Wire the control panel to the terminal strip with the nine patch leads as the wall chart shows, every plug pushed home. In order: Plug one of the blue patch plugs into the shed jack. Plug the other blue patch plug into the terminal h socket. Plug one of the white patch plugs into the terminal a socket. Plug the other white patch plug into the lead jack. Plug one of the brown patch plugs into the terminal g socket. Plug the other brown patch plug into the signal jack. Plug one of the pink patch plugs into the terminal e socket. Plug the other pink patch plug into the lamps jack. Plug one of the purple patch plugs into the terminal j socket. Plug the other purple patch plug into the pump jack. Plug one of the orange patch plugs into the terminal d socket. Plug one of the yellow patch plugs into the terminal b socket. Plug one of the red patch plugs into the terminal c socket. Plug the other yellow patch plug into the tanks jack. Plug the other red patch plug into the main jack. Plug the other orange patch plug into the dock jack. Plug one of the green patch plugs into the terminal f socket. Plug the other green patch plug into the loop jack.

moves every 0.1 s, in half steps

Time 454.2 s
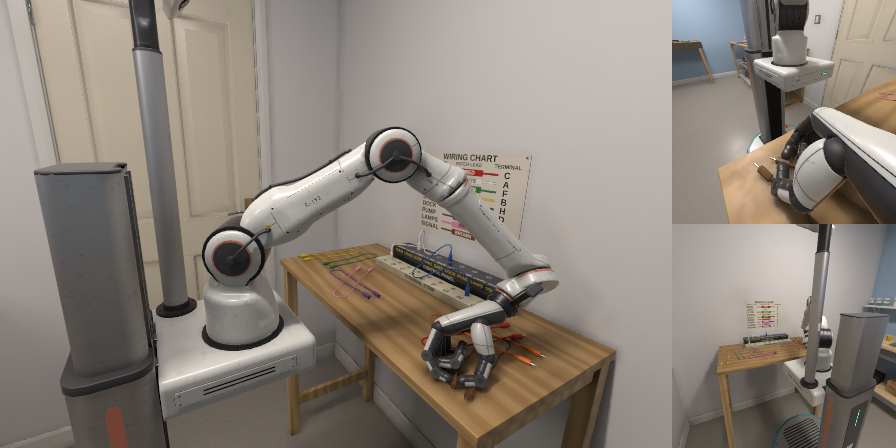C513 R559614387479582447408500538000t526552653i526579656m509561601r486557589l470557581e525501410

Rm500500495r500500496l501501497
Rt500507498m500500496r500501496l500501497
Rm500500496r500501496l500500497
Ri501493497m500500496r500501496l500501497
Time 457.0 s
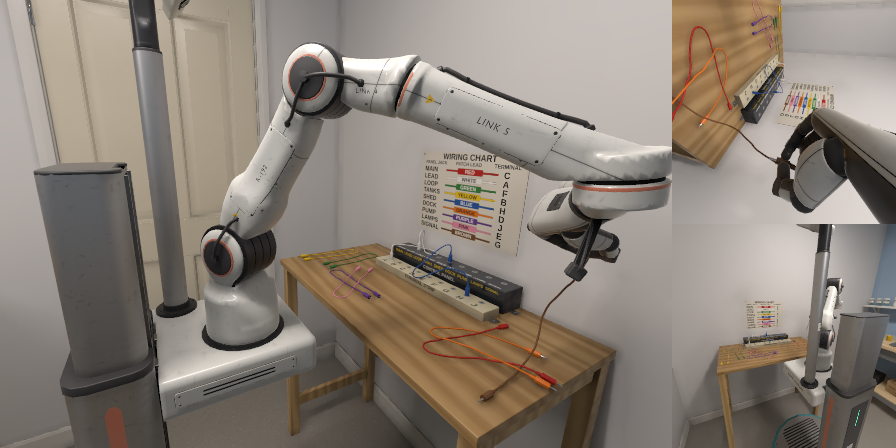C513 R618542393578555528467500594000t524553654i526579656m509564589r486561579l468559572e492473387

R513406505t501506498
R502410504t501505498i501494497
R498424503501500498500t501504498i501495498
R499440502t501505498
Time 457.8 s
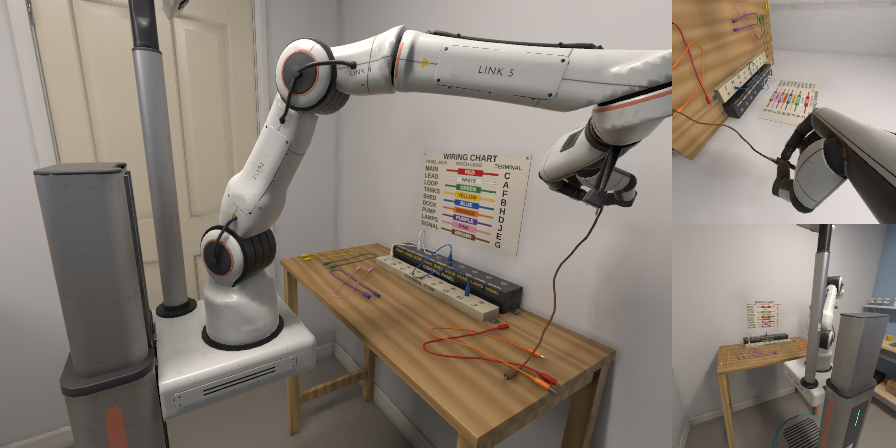C513 R619520393579555527467500594000t524552654i526579657m509564589r486561579l468559572e489471389

Rr500500501
Rm500500502l501499501
hold
hold
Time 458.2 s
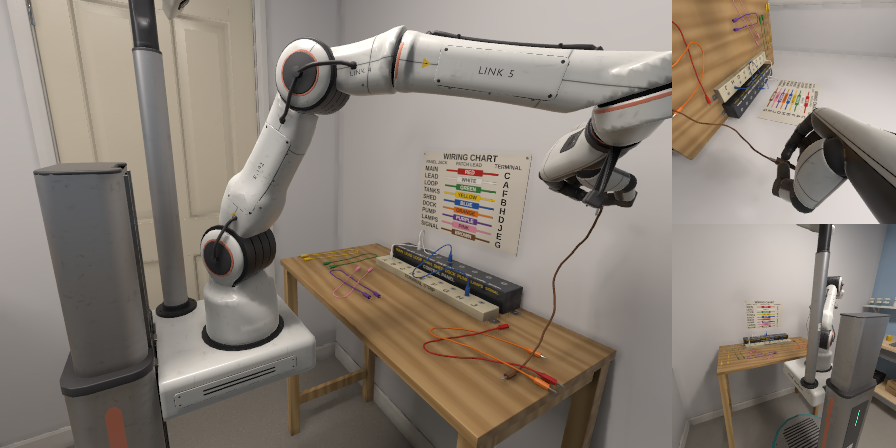C513 R619520393579555528467500594000t524552654i526580657m509564591r486561581l469559573e489471389

R496498502
hold
hold
hold
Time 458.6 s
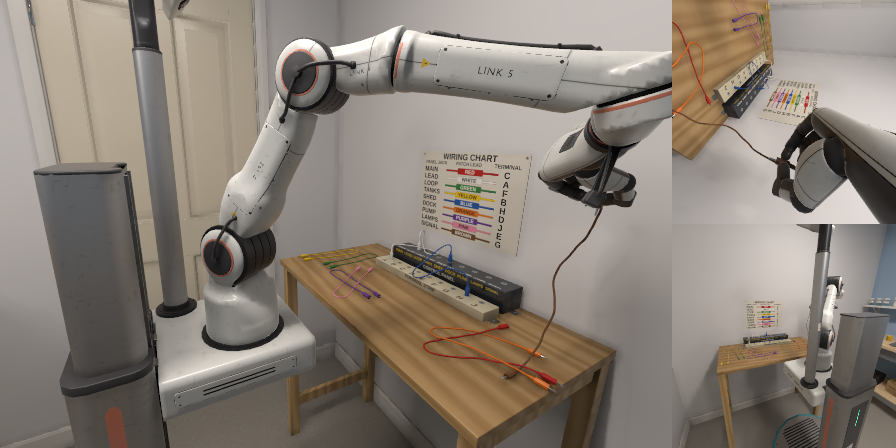C513 R619520393579555528467500594000t524552654i526580657m509564591r486561581l469559573e489471389

hold
hold
hold
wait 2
R488482512
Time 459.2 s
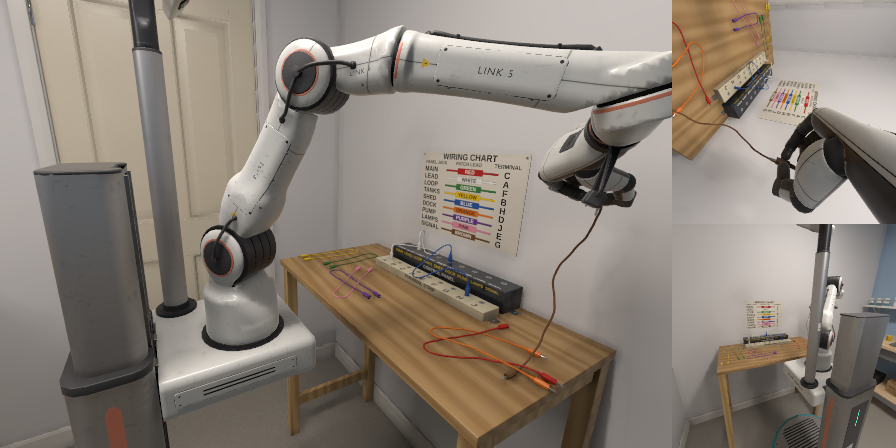C513 R619520393579555528467500594000t524552654i526580657m509564591r486561581l469559573e489471389

R478464522
R470450531t501503498i501496498l501500501
R468444534r499500501
R466438538
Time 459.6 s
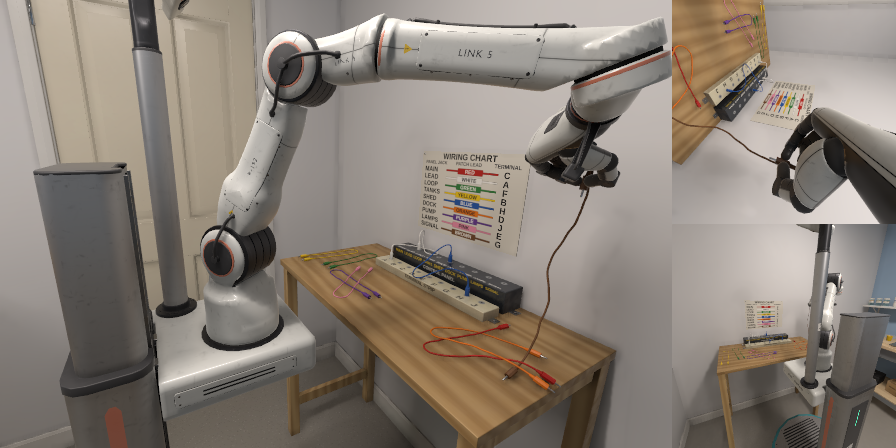C513 R614511399579555527467500595000t524552654i526579656m509564591r486561581l469559574e483467393

R464432541t500503499
R461430542
R461430542
R461432542
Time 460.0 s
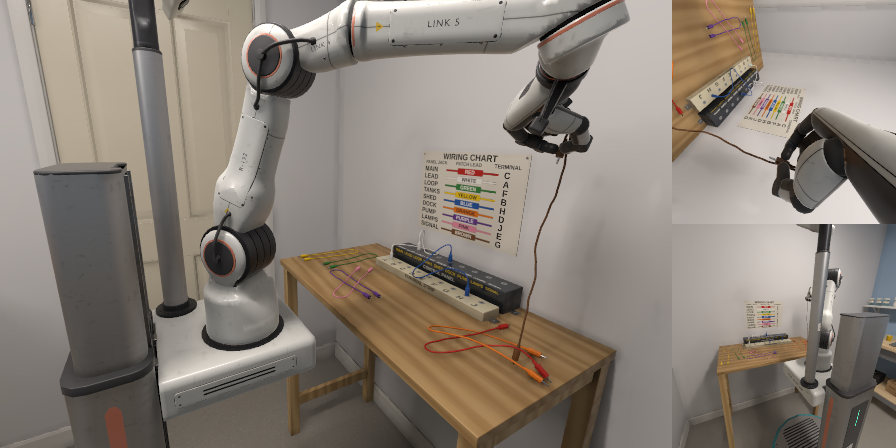C513 R606496408579555527468500595000t524552654i526579656m509564591r485561582l469559574e473463398

R464434541r500500499
R466438538i500497499
R468442534i500496498
R473450530i500497499
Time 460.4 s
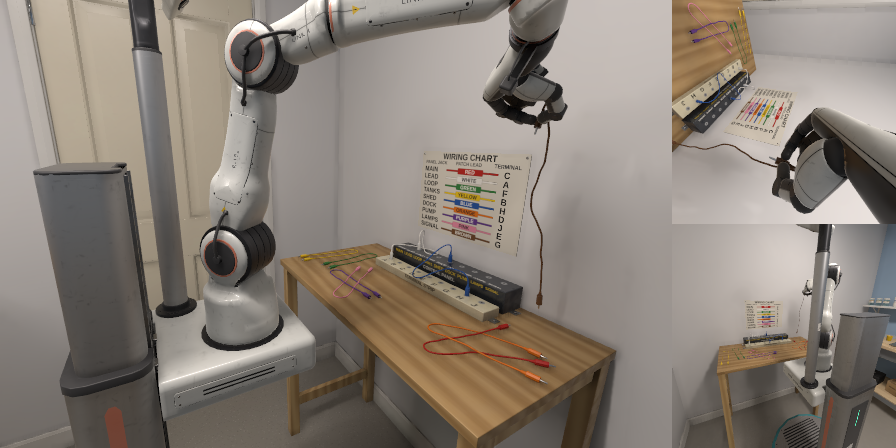C513 R599483416579555527468500595000t524552654i526579657m509564591r485560581l469559574e466461402

R477460523
R487478513i501497498
R494490506
hold
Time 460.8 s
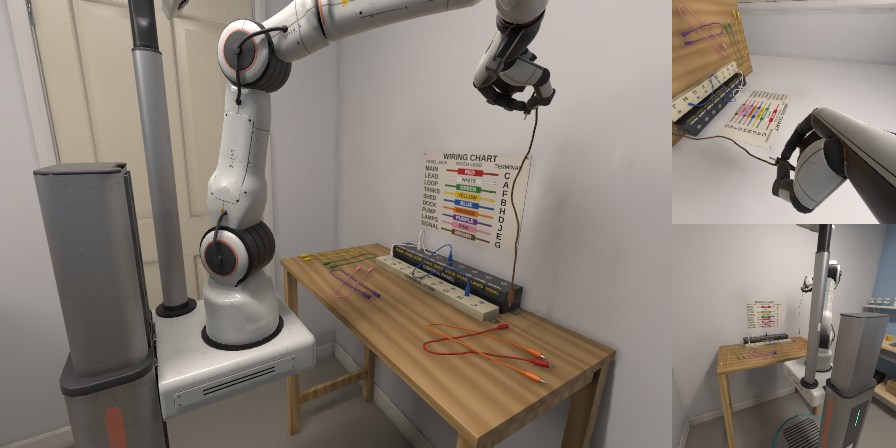C513 R596477420579555527468500595000t524552654i526580657m509564591r485560581l469559574e463461403

hold
R498500499
hold
R498500499
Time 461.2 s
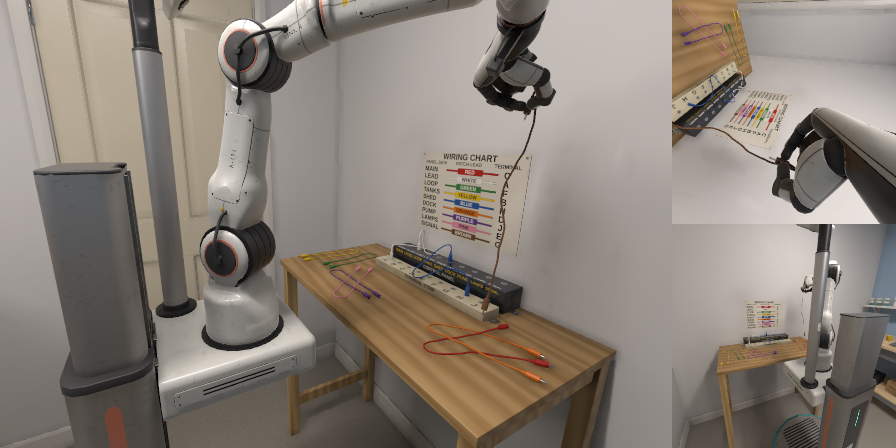C513 R596477420579555527467500595000t524552654i526580656m509564591r485560581l469559574e463461403

R500500500
R500500500
hold
hold
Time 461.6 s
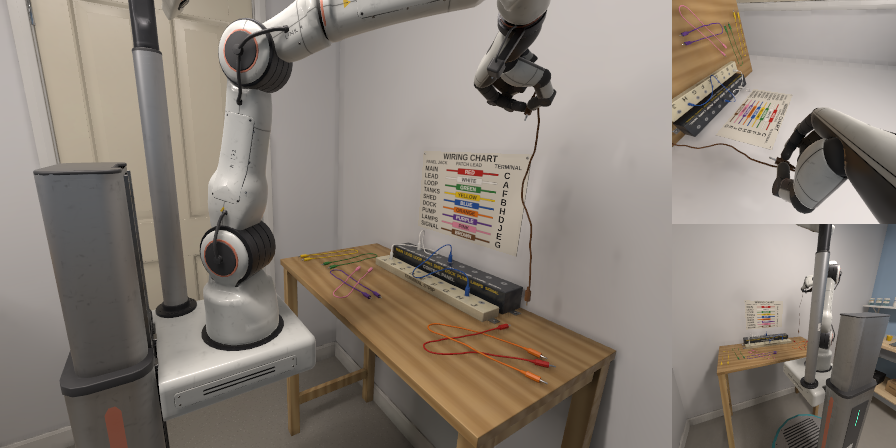C513 R596478420579555527467500595000t524552654i526580656m509564591r485560581l469559574e464461403

hold
hold
hold
hold
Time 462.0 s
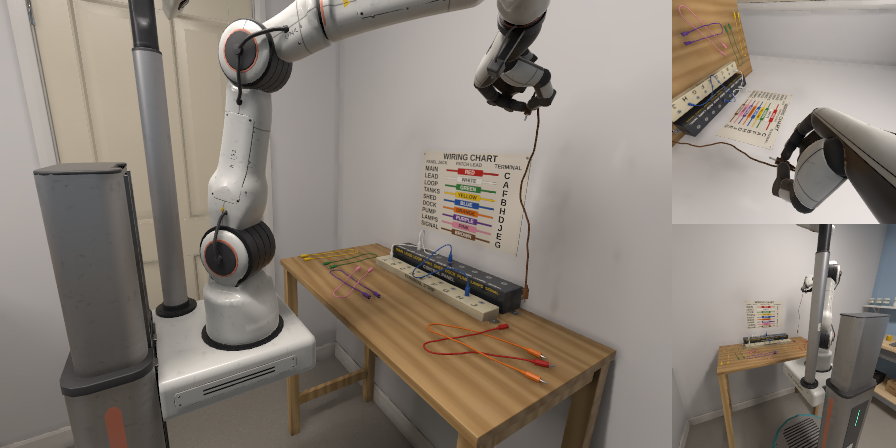C513 R596478420579555527467500595000t524552654i526580656m509564591r485560581l469559574e464461403

hold
hold
hold
hold
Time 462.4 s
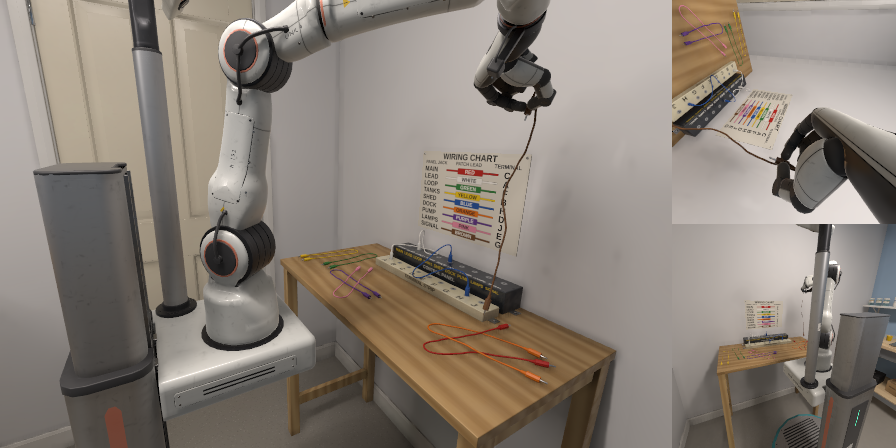C513 R596478420579555527467500595000t524552654i526580656m509564591r485560581l469559574e464461403

hold
hold
hold
hold
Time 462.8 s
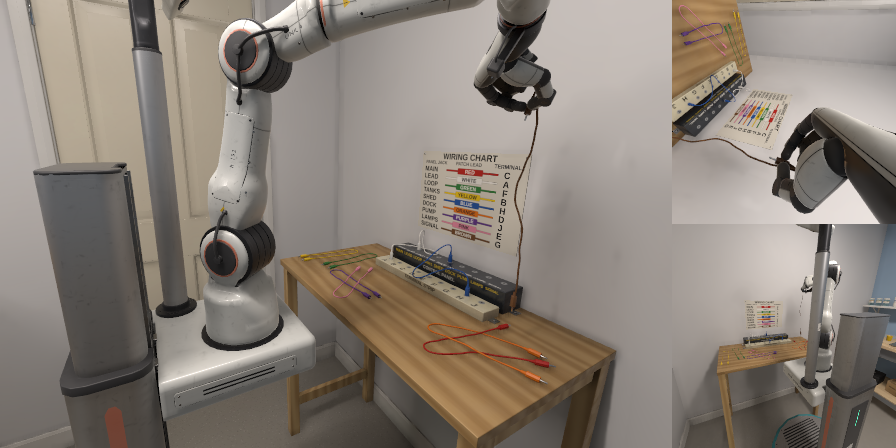C513 R596478420579555527467500595000t524552654i526580656m509564591r485560581l469559574e464461403

hold
hold
hold
hold
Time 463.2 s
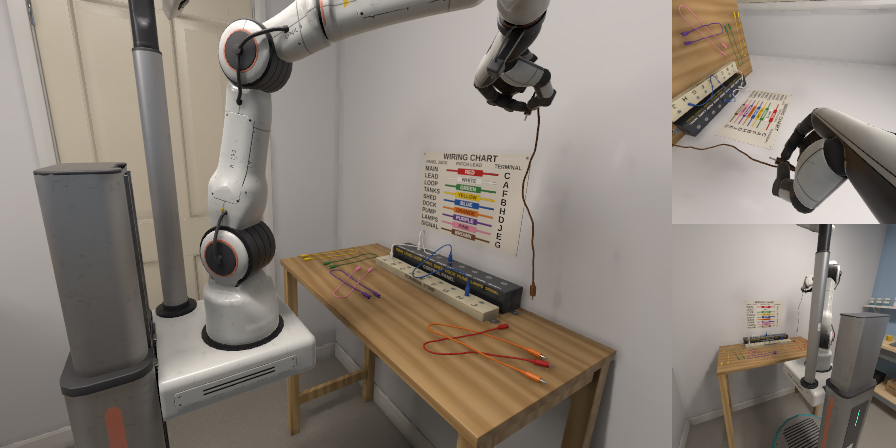C513 R596478420579555527467500595000t524552654i526580656m509564591r485560581l469559574e464461403

hold
hold
hold
hold
